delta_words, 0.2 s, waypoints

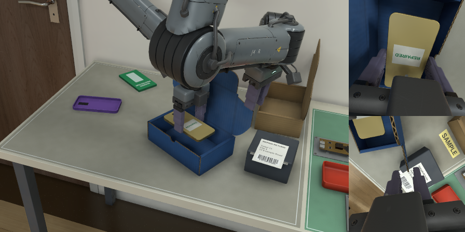R 222 534 853, -8 99 12, 73 -2 68, 24. L 63 644 911, 0 100 0, -73 0 -68, 72. Base. Camera 1540, 2 57 82, 100 -3 0

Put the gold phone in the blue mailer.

L right 1 down 15 close 2 B500500500
